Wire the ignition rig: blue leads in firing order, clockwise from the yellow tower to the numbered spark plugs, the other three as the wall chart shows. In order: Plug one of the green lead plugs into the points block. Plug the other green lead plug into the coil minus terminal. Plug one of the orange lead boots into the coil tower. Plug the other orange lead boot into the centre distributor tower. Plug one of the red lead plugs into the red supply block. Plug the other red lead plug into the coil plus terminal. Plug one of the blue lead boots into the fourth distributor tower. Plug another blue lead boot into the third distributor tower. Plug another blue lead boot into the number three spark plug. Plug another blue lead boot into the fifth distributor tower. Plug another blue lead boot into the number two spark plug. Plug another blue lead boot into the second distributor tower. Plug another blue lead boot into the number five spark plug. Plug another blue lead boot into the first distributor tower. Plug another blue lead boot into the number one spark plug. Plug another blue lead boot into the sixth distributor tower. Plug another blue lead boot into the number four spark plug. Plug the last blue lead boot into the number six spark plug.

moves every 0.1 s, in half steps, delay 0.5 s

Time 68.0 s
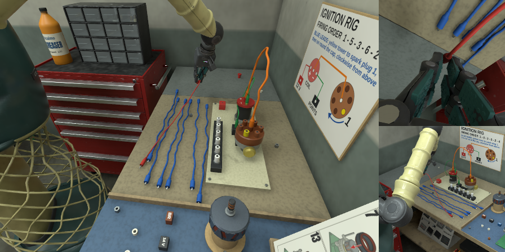C537 R509593473481592534403487481011e446471389

R547502479462510493500e504554561
R542504480460512492500e503558562
R535504487460512492500e497562565
R528500489462512490500
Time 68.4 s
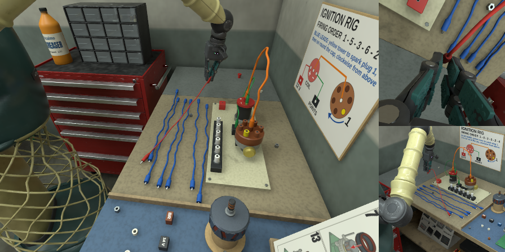C537 R521590468485599508401486490011e442473407

R521502484463512489500
R514510483469508489500
R506524483482504493500
R500528486492502497500
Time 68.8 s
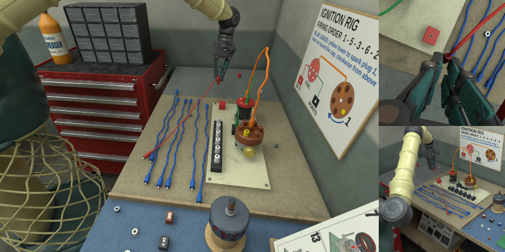C537 R531589463489598482401490502011e442484420

R499518490
hold
hold
hold
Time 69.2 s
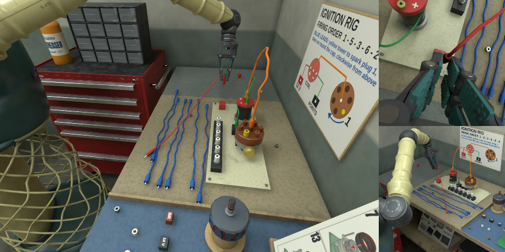C537 R536589460494591458401499512011e440494432

hold
hold
R500504500
R499522501
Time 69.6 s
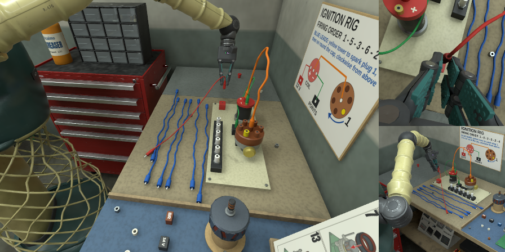C537 R537593458495589455401500513011e440496433

R499542499
R499552499503500500500
R500552500
R499544499
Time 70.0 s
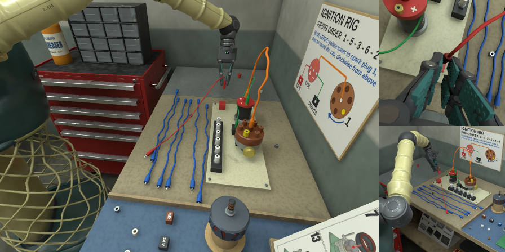C537 R536593458495589455401500513011e440496433

R500532500
R499524501
R497522500
R499522499
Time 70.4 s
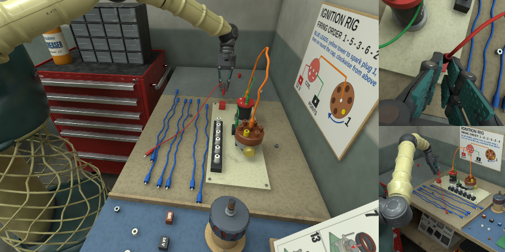C537 R536602458494590456401500513011e442500433

R499528499
R499528499
R499532499
R499526499
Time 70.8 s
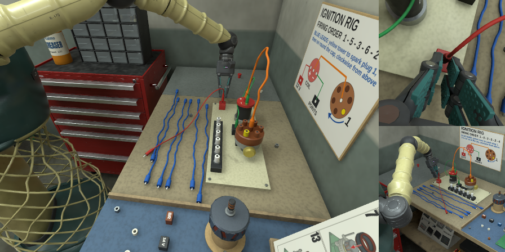C537 R536609457494590456401500513011e443505434

hold
hold
R499512499
R500500500
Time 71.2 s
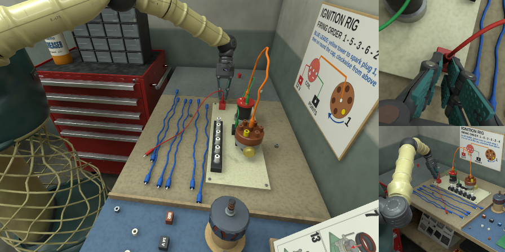C537 R536612457495589455401501513011e443507435

R500498500
hold
R500498500
hold
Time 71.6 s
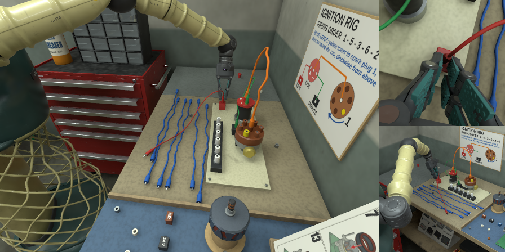C537 R536612458495589454401501513011e443508435

hold
R500498500500500500510
R500498500500500500506
hold
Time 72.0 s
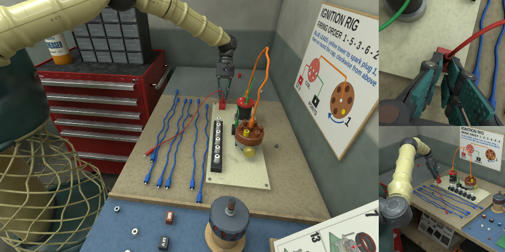C537 R536612457495590456401500513011e443507435

hold
R500498503
R501486516
R504474530500498500500
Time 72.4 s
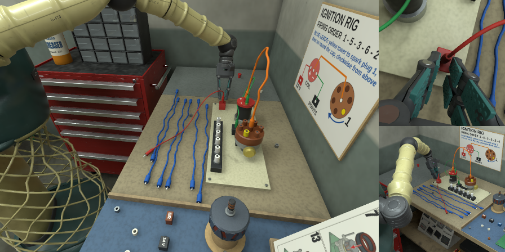C537 R536611457494590456401500513020e443507434

R501466535506486500500
R496462533513476499500e486448492
R487462516517470500500
R482468501517468500500
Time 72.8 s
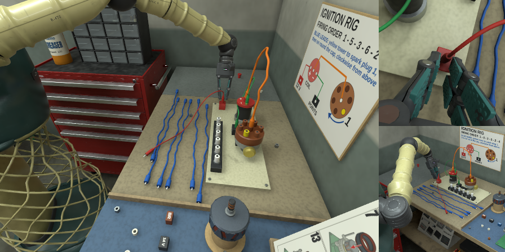C537 R537611458494590456401500513017e443507434

R480474492518466501500
R479478487518466504500
R477478483517466506500
R476480479517468506500
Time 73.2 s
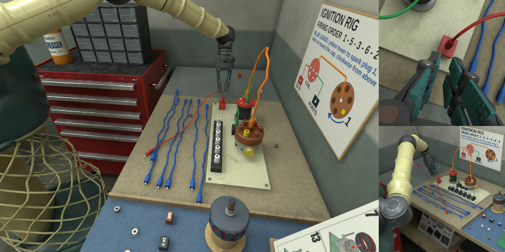C537 R537604465500592461400500501017e441502435

R475482477516468507500
R473484476516466507500
R472484472516466510500
R470484470516466510500e515462411
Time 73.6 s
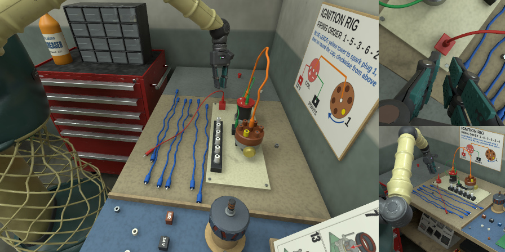C537 R532599463507596474403500475017e438485427

R470486470514466511500e515470408
R467488468514468511504e515478411
R466488466513468513500e514482409
R465488462511466514505e515488408
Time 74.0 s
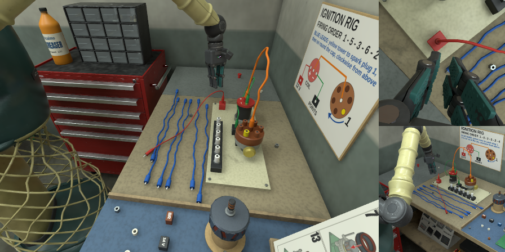C537 R527595458507599487412500452017e437472414

R462490459511466514500e515494408
R459492456510466516503e514498409
R455494452510466516500
R453494448509468517504
